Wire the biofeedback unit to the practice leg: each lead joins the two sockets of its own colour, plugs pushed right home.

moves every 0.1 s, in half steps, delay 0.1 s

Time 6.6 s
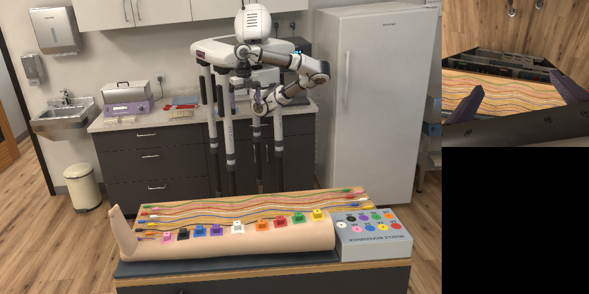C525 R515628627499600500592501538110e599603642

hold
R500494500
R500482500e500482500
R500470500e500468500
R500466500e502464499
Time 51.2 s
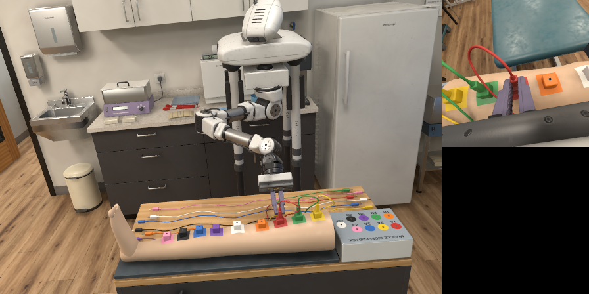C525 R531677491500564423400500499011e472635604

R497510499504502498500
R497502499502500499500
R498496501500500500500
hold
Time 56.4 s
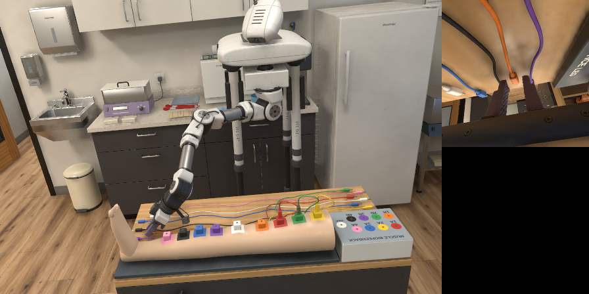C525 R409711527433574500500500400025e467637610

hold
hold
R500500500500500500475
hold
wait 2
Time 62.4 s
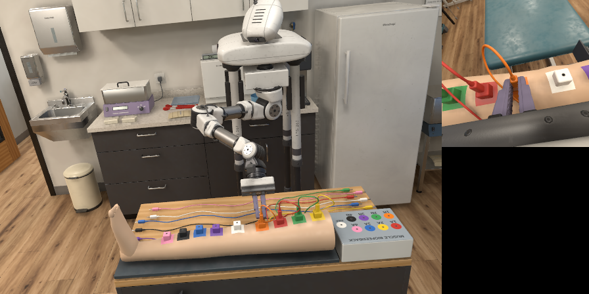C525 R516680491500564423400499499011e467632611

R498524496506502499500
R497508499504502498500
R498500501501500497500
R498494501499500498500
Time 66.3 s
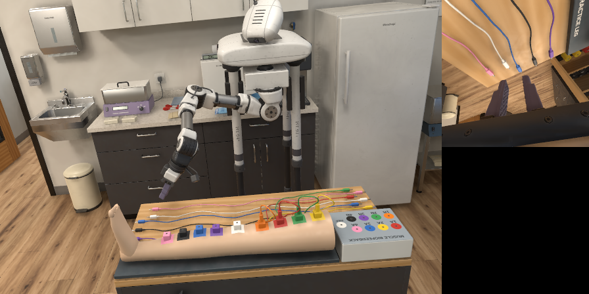C525 R423687549444583497486487402025e460617639

R445566520518482518500
R458570518513488514500
R469566513507492510500
R480552510504494507500
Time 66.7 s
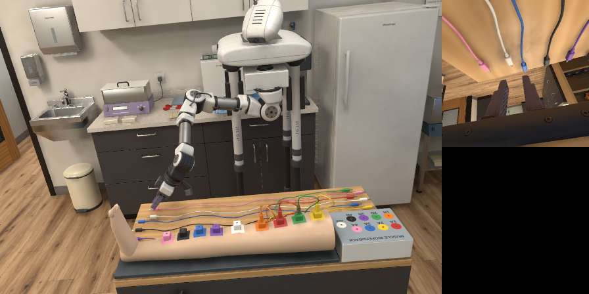C525 R412700553435576500498498400025e458622637

R489536505502496504500
R496518502501498502500
hold
hold
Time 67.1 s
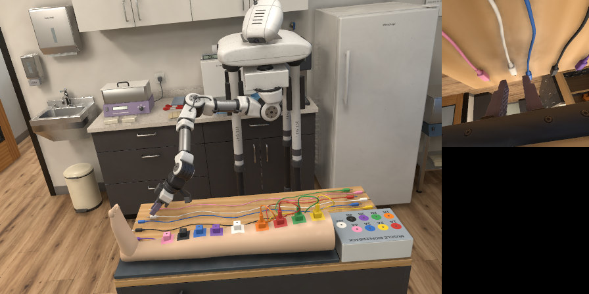C525 R410707554433574499501500400025e458626636

hold
R500510500
R500518500
R500522500
R500518500
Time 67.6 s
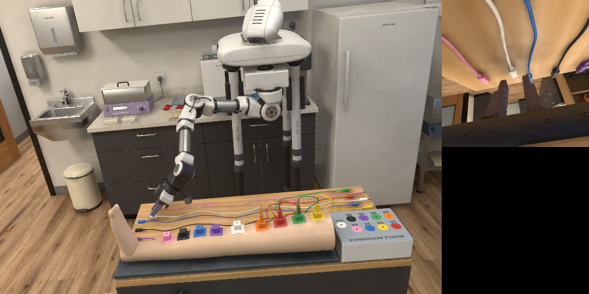C525 R410708554433574499500500400025e457627636

R498516501
R498514501
R500510500
hold
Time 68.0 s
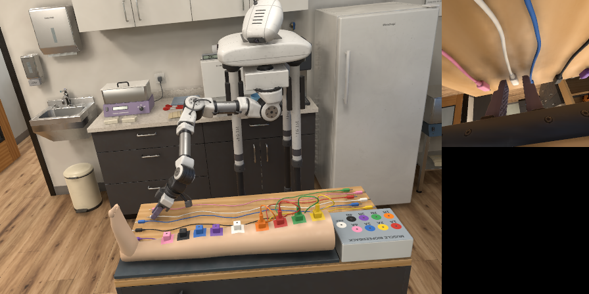C525 R410712554433574499501500400025e457629635

hold
R501500502500500500475
hold
hold
hold
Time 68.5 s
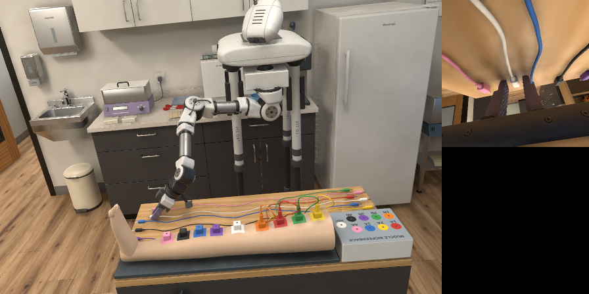C525 R410713554433574499501500400020e457629635

hold
hold
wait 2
R500478500496504495500
R500452500490510489500
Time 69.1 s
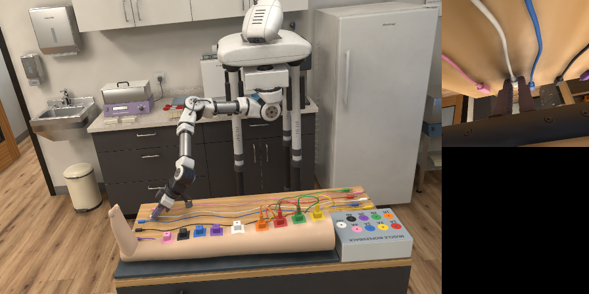C525 R410713554433574499500499400011e457629635

R507420496482518482500
R520402495478522477500e501464533
R542394491473526473500
R564394484472528469500
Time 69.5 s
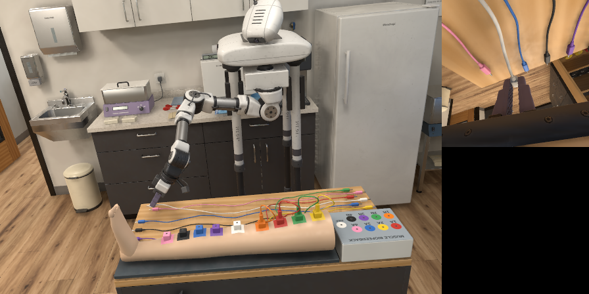C525 R413696553443582497487487402011e457623641

R579398479472530469500
R584402477472530469500
R589410472471532468500
R592418466468532467500e496506511
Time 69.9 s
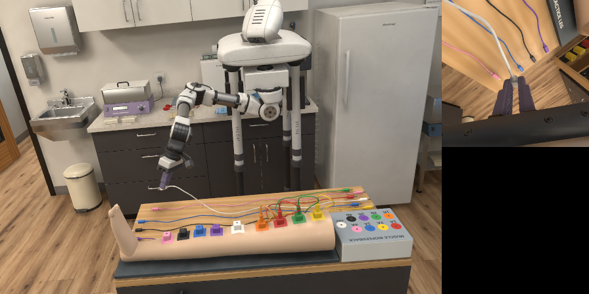C525 R427678550458590490465474410011e459615646

R599430456467534465500e493520499
R601442446466534463500e494520492
R602456435465536464500
R603470428465536464500
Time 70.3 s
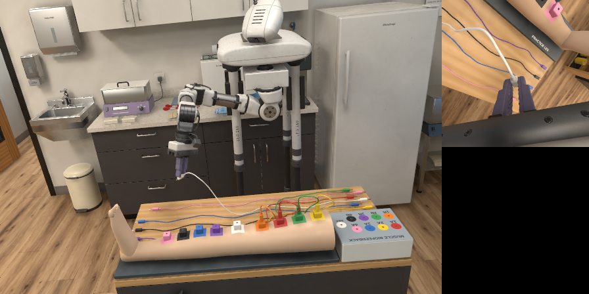C525 R449662539480594473435466432011e458617646

R600484422465536464500
R600492418465534464500
R597500417465534464500
R598502414465534464500
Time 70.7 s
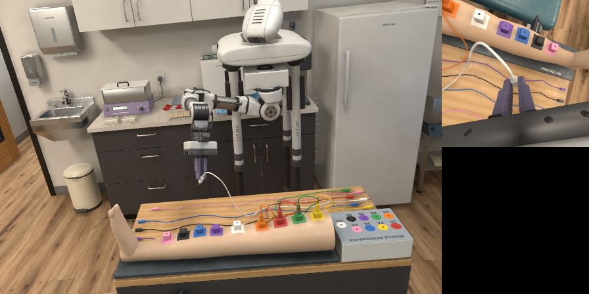C525 R467659525492589455415470456011e458620640

R596506413465534466500
R591508413465534466500
R576518409469530468500
R555526408473526473500
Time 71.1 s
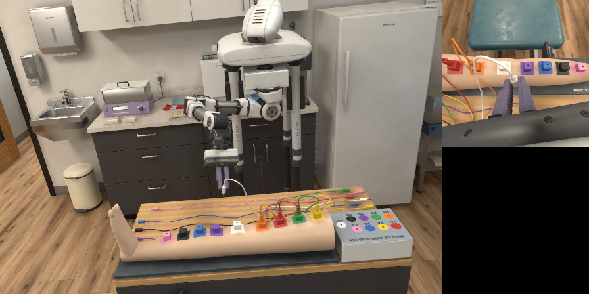C525 R489660505500574433402488487011e459626631

R528538422481520480500
R509544442488512488500
R498542468494506496500
R498534487
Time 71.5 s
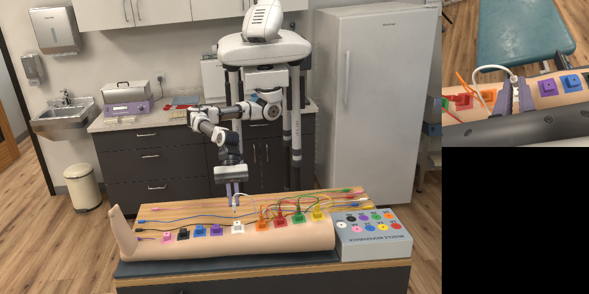C525 R495668491501566425400500499011e462634620

R498520496
hold
R498502501
hold
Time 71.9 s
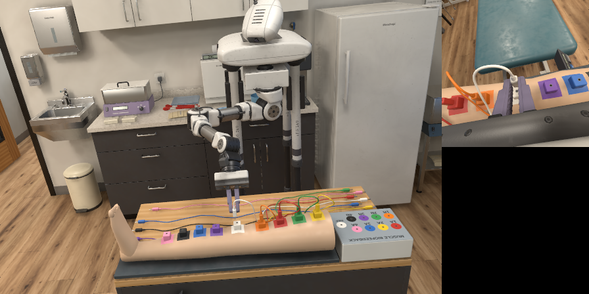C525 R495671490500566424400499499011e462637619

hold
R504506503499500498500
R508512507497500499500
R507518505
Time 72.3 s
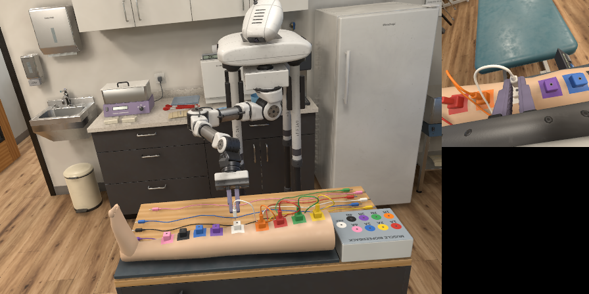C525 R495672490500565424400500499011e462637619

R504518503
R502522499
R499524498502500499500
R499516498
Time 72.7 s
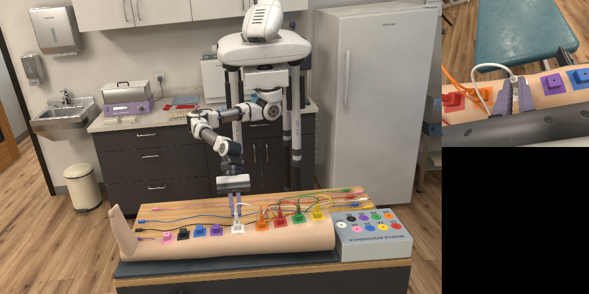C525 R496676491500565424400500499011e462639620

hold
hold
hold
R499520498503500501500
R500532496504500500500
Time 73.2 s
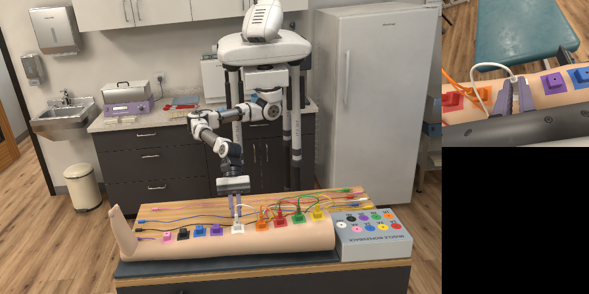C525 R496677491501565424400500499011e462640619

R500542496507500501500
R499546494
R499544494
R499540494
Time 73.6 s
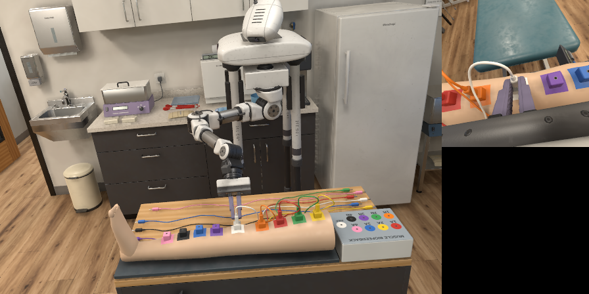C525 R496678491500564424400499499011e462642619

R498526496505502497500
R499512498504502498500
R500504500502500499500
R500498500500500500500
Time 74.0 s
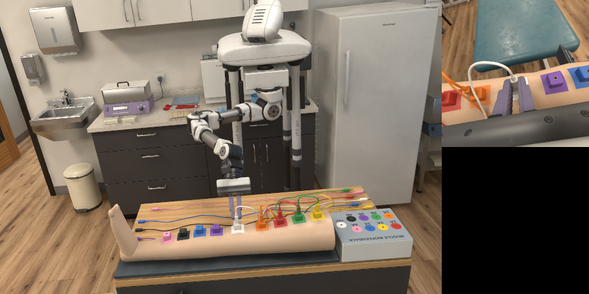C525 R496678491500565424400499499011e462642619

R500496500
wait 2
R498498501499500498514
R498500501
hold
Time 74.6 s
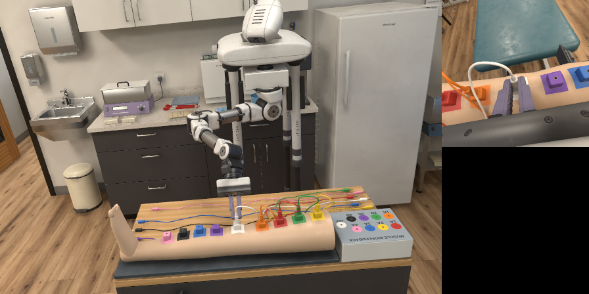C525 R496678491500565424400500499011e462641620

hold
hold
R501498502
R502486517
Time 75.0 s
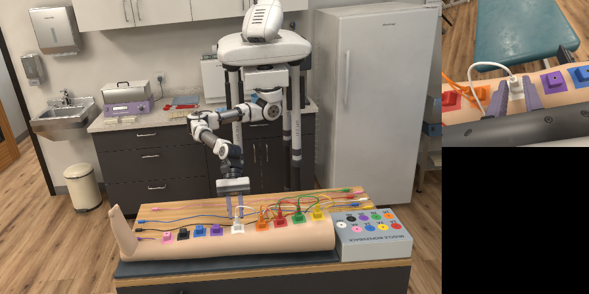C525 R496678491501564424400500499025e461642620

R500470536501500502500
R491450560502498504500
R482440578506492508500
R459446594517484516500
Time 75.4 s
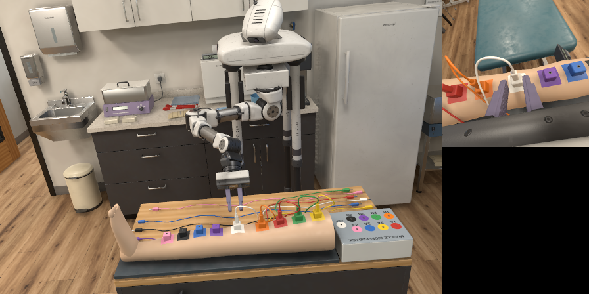C525 R496673497500565424400499499025e459638625

R437460598526474525500
R413482581534466533500
R398500559538462537500
R388518535540460541500
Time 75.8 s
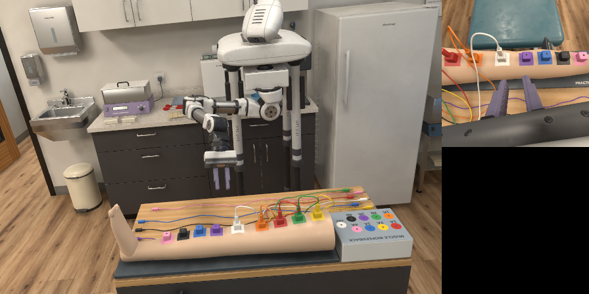C525 R484664516500576435403484482025e456627640

R384528519540460541500
R385534507540460541500
R385538501540462541500
R384540499540462541500
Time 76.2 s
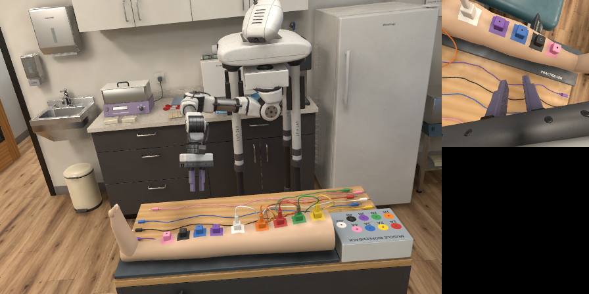C525 R460669521491590458419469450025e458623636

R383540497540460541500
R383540497538460541500
R383540497539460543500
R383540497539462543500
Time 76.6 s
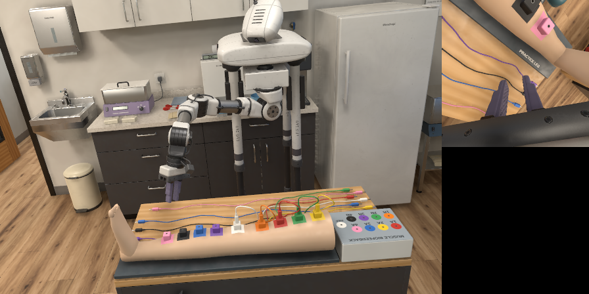C525 R436676521473594480446468422025e463623623

R385540496538462541500
R394542496535464539500
R405548497531466536500
R423560498527470532500
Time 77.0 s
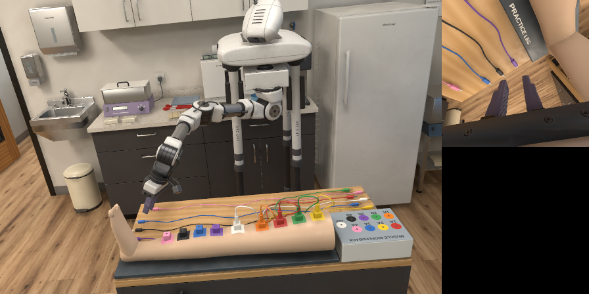C525 R413684521451587495477482404025e468628610

R439572499524476526500
R461578497517482521500
R479578497512486516500
R492562497507492510500
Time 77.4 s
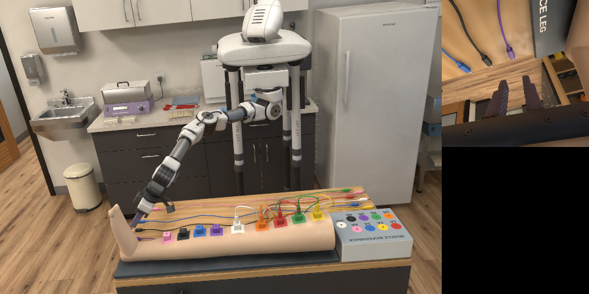C525 R400697521437578500496497400025e472638603

R499544498503496505500
R500522500501498502500
hold
hold
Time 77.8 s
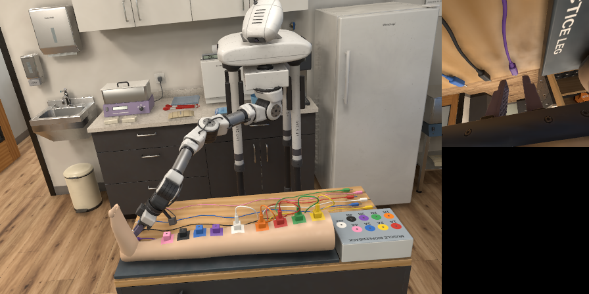C525 R399706520433574500500500400025e472643602

hold
R497508499
R497516499
R497522499
R499520498
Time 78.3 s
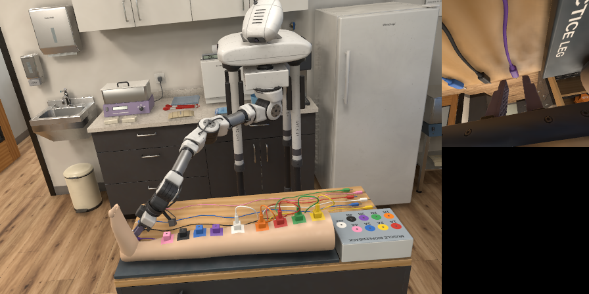C525 R399708520433575500500500400025e473645601

R500518500
R500514500
R500508500
hold
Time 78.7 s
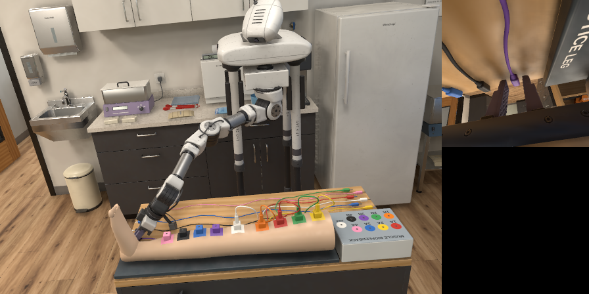C525 R399712520433575500500500400025e474647601

hold
R500500500500500500475
hold
hold
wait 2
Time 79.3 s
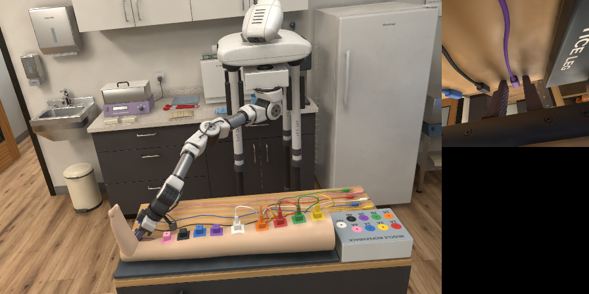C525 R399712520433574500500500400021e474647600

hold
hold
hold
R500480504497500499500
R499456507496502497500
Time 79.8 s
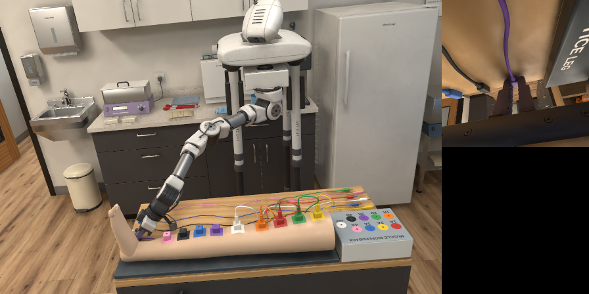C525 R399712520433575500500500400011e474647600

R500424513496506495500
R509406513491510491500
R526392507483516484500
R546390502476524474500
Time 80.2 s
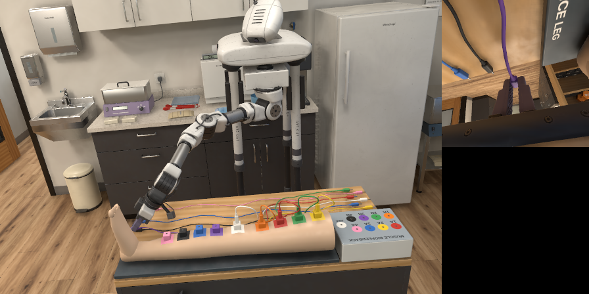C525 R399699522436577499497496400011e470638606

R567398492470532466500
R580408486465536464500
R586418480464538462500
R588424479463538460500
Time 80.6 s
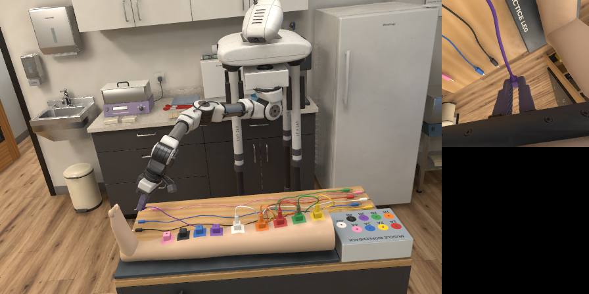C525 R412678521452588493474478406011e468626611

R591436478462536459500
R592446475463536460500
R591460473463538460500
R593470472463538460500
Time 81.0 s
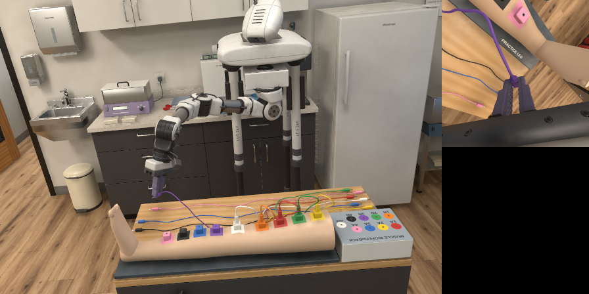C525 R430665517474594478444466424011e466620618

R595482471463538460500
R596488469463538460500e478522537
R597496466463538460500
R597502466463536460500
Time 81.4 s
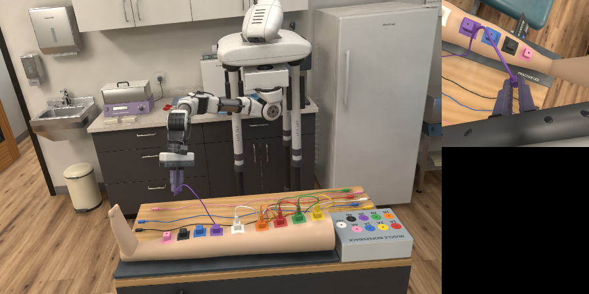C525 R449660511490590457418468452011e462621625

R598506463461536461500
R594508461463538460500
R577518449466534463500
R558528436472528469500
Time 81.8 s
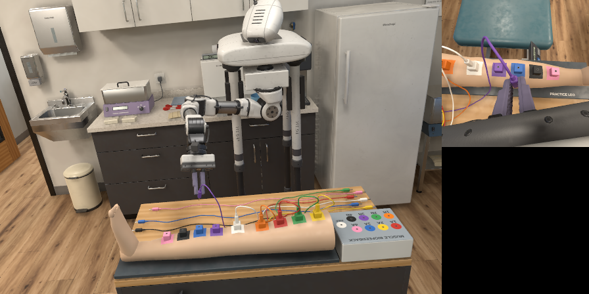C525 R469661503499576436403484483011e459626631

R532540438479520479500
R511544450488512488500
R499540471495506494500
R499532489
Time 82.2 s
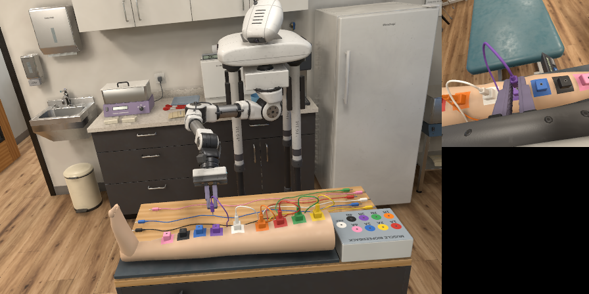C525 R477669491500565424400499499011e460633625

R499518498
hold
hold
hold
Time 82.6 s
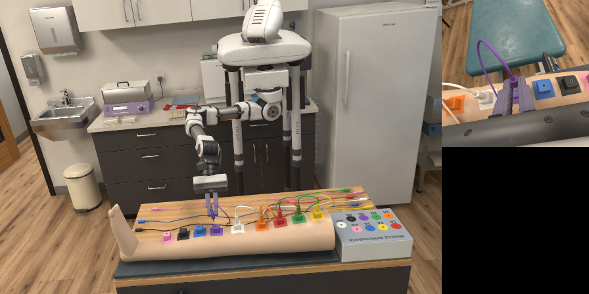C525 R477673490500565424400500499011e460636624

R504506503498500501500
R507514505496500500500
R507518505
R504520503
R500522500
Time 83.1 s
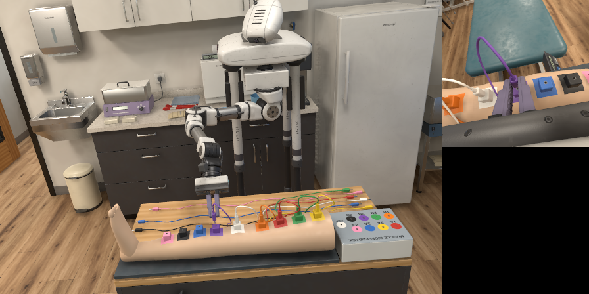C525 R478675491500563423400500499011e459638625

R499522498503500501500
R499514498
hold
R498508501
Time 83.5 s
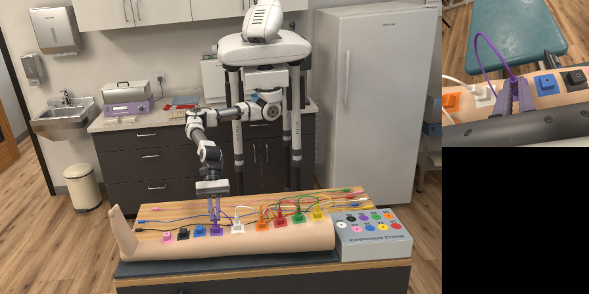C525 R479678490500564423400500499011e460639624

hold
R498510501
R499520498504502500500
R498534496506502499500
R498538496506500499500
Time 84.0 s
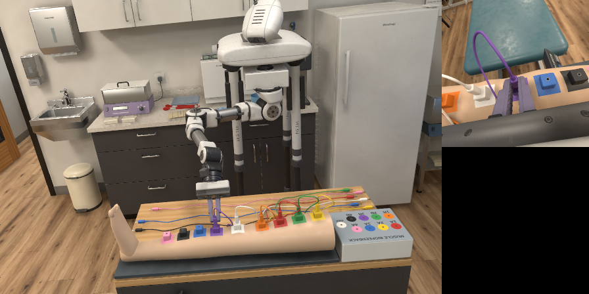C525 R479679490500564423400500500011e460640624

R498546496507500501500
R498540496
R498538496
R499522498504500498500
